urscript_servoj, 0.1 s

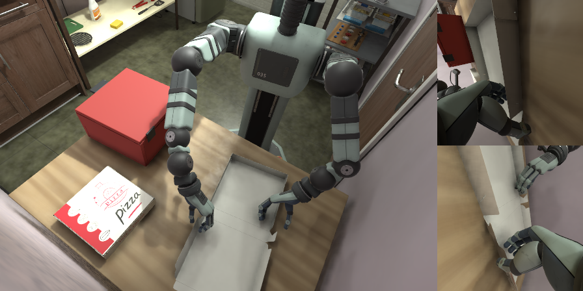R joints 108 6 27 57 -10 -27 -95, 685 -53 30, 48 -5 -88, 4 100 -4, 22, tips 13 22 105, 18 57 105, 3 56 105, -11 57 102. L joints 123 -8 -25 96 -56 9 -107, 588 164 24, 72 8 -69, 13 96 25, 62, tips 13 -2 105, 18 -76 106, 4 -76 105, -10 -77 102. Torso joints 625. Base. Camera 939 41 800, -57 -14 -81, -35 93 8
servoj([1.8839, 0.1116, 0.4648, 0.9875, -0.1682, -0.4783, -1.6661]) # right
rq_move(187) # right
set_thumb([0.013, 0.022, 0.105]) # right
set_index([0.018, 0.057, 0.105]) # right
set_middle([0.003, 0.056, 0.105]) # right
set_ring([-0.011, 0.057, 0.102]) # right
servoj([2.1482, -0.1429, -0.4373, 1.6765, -0.9810, 0.1608, -1.8747]) # left
rq_move(60) # left
set_thumb([0.013, -0.002, 0.105]) # left
set_index([0.018, -0.076, 0.106]) # left
set_middle([0.004, -0.076, 0.105]) # left
set_ring([-0.010, -0.077, 0.102]) # left
set_torso([0.625])
set_base([0.000, 0.000, 0.0000])

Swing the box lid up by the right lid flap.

servoj([1.8709, 0.1022, 0.4674, 0.9679, -0.1669, -0.4826, -1.6630]) # right
rq_move(220) # right
set_thumb([0.013, 0.028, 0.105]) # right
set_index([0.018, 0.052, 0.105]) # right
set_middle([0.003, 0.051, 0.105]) # right
set_ring([-0.011, 0.052, 0.102]) # right
servoj([2.1352, -0.1530, -0.4362, 1.6715, -0.9630, 0.1585, -1.8696]) # left
rq_move(46) # left
set_index([0.024, -0.085, 0.105]) # left
set_base([0.000, 0.000, -0.0002])
